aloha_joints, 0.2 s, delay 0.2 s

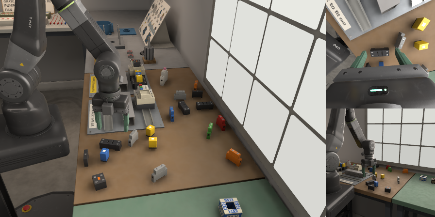R joints 22 27 120 0 33 100, 320 -175 925, 0 0 -100, 84 -54 0, 84. Torso joints 493. Base. Camera 135 -936 1494, 37 76 -54, 90 -43 3
[0.382, 0.476, 2.092, 0.005, 0.571, 1.751, 0.76, 0.493, 0.000, 0.000, 0.000]

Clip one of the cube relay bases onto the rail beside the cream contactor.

[0.460, 0.540, 2.119, 0.005, 0.481, 1.706, 0.76, 0.493, 0.000, 0.000, 0.000]
